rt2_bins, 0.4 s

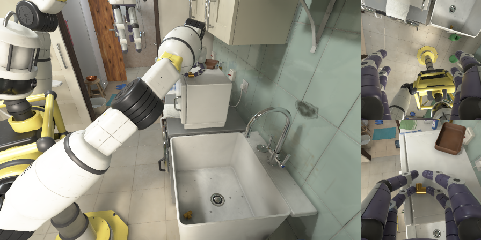R 928 92 689, 34 58 -74, 86 -51 0, 11, tips 29 -19 233, 29 17 233, -29 28 236, -29 -29 236. L 564 93 881, 0 0 -100, -16 -99 0, 202, tips 29 117 235, 29 -117 235, -29 -117 234, -29 117 235. Camera 335 -835 1059, 40 72 -57, 87 -49 0

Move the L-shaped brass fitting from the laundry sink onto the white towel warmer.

0 128 128 126 128 128 128 255 128 133 126 128 123 126 128 122 126 128 134 126 128 128 128 128 128 128 0 128 128 128 128 128 128 128 128 128 128 128 128
